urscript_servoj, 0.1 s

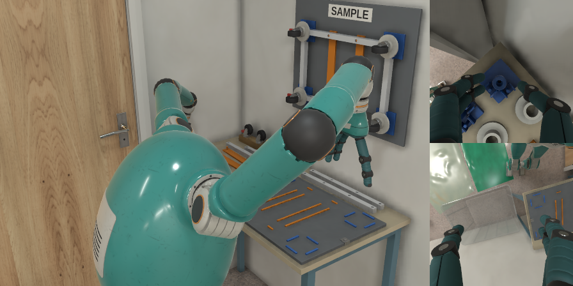R joints -4 140 51 101 139 -95 -46, 366 -243 1191, 0 0 -100, 0 100 0, 126, tips 0 -75 146, 12 74 147, -12 74 147. L joints 70 105 -108 51 -58 65 14, 190 827 866, -29 18 -94, 52 85 0, 55, tips 0 37 145, 12 -36 147, -12 -36 146. Torso joints 445. Base. Camera -267 -1138 1691, 29 88 -38, 95 -33 -3
servoj([-0.0764, 2.4391, 0.8920, 1.7677, 2.4188, -1.6587, -0.7991]) # right
rq_move(0) # right
set_thumb([0.000, -0.075, 0.146]) # right
set_index([0.012, 0.074, 0.147]) # right
set_middle([-0.012, 0.074, 0.147]) # right
servoj([1.2197, 1.8305, -1.8930, 0.8890, -1.0150, 1.1369, 0.2456]) # left
rq_move(144) # left
set_thumb([0.000, 0.037, 0.145]) # left
set_index([0.012, -0.036, 0.147]) # left
set_middle([-0.012, -0.036, 0.146]) # left
set_torso([0.445])
set_base([0.000, 0.000, 0.0000])

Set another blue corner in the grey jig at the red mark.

servoj([1.1840, 1.7997, -1.9021, 0.8724, -0.9763, 1.1157, 0.2353]) # left
rq_move(191) # left
set_thumb([0.000, 0.024, 0.145]) # left
set_index([0.012, -0.023, 0.147]) # left
set_middle([-0.012, -0.023, 0.146]) # left
set_base([0.000, 0.000, -0.0001])
